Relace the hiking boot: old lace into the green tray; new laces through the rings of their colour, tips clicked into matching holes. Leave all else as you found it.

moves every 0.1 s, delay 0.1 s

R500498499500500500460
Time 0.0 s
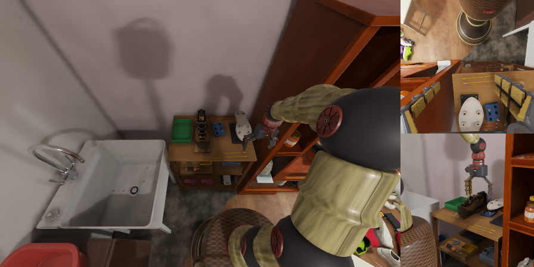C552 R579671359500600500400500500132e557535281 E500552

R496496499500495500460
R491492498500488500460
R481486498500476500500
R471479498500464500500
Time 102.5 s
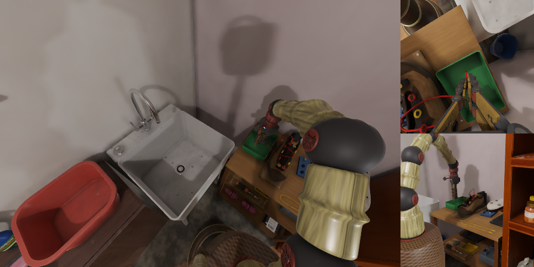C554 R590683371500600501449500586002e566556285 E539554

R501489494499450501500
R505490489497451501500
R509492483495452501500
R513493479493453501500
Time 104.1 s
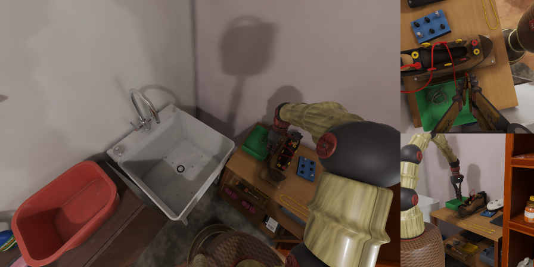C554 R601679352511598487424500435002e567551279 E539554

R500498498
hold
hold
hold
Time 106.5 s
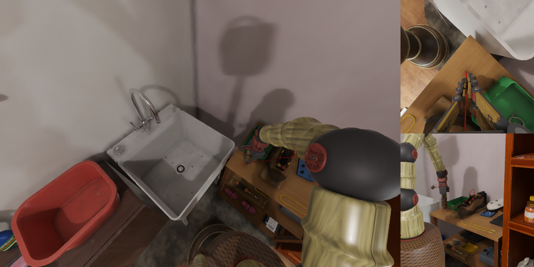C554 R572697343500600500491500600002e558549273 E539554

R511508499
R510509499
R509508500
R509506500
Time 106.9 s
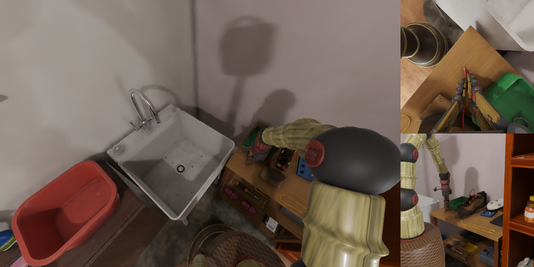C554 R576700343500600500490500600002e560552276 E539554

R507503499
R505502499
hold
hold
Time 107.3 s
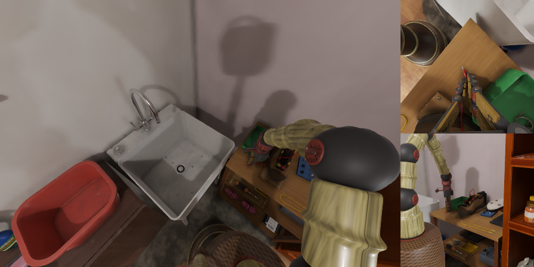C554 R579703344500600500491500600002e562553278 E539554

hold
hold
hold
hold
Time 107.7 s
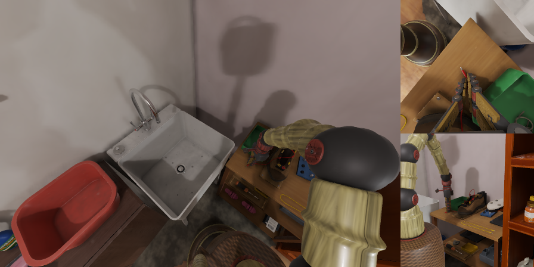C554 R579703344500600500490500600002e562553278 E539554

hold
R500498499500500500521
hold
hold
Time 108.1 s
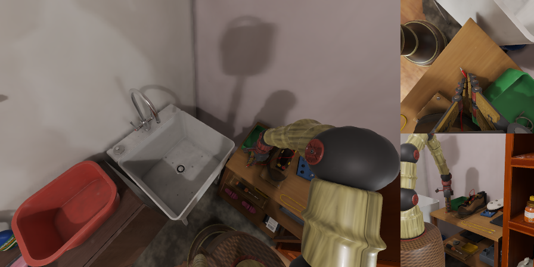C554 R579703344500600500490500600002e562553278 E539554

hold
hold
hold
hold
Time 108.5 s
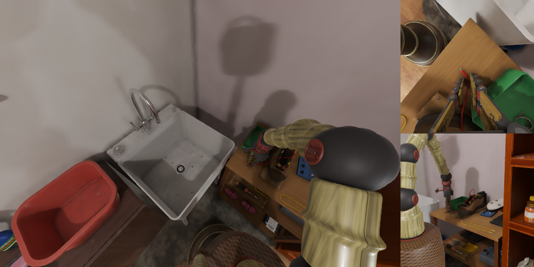C554 R579703344500600500490500600016e562553278 E539554

hold
R500497498
R500494498
R500490499
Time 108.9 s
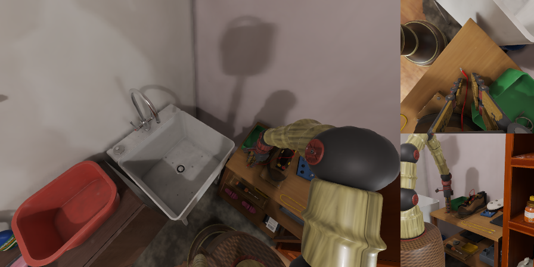C554 R579703343500600500490500600023e562553278 E539554

R501486499
R501485499
R501488499
R501493499
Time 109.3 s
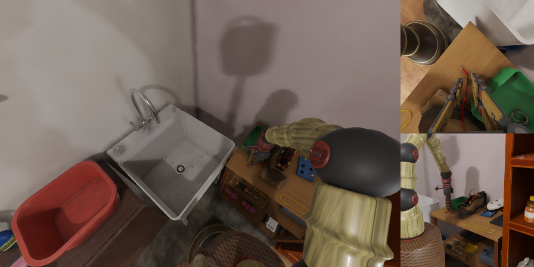C554 R579698344500600500490500600023e562551275 E539554

hold
hold
hold
R499501499500495500500
